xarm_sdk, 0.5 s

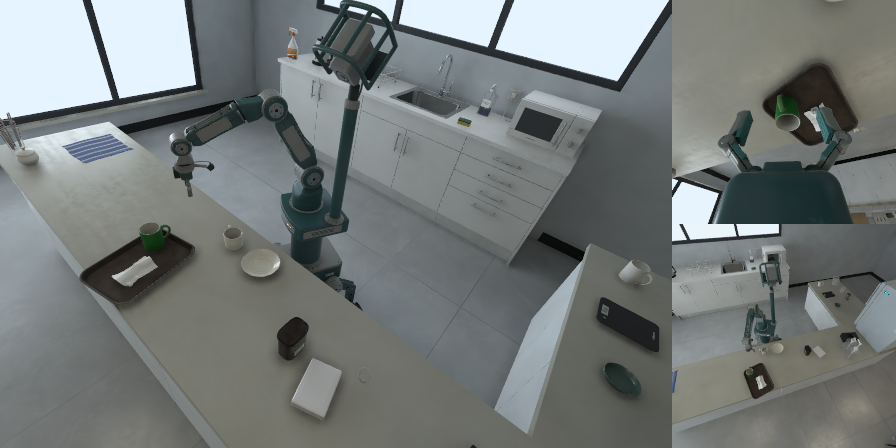R 535 9 247, 1 0 -100, -1 100 0, 69. Base. Camera 570 1203 1052, -40 -66 -64, -89 43 12
arm.set_servo_cartesian([535.1, 9.1, 247.4, 179.8, 0.3, -179.5])
arm.set_gripper_position(835)
base.move(0.0, 0.0, 0.0)

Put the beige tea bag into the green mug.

arm.set_servo_cartesian([533.4, 9.5, 248.5, 179.8, 0.0, -179.4])
base.move(0.0, -0.1, 0.0)
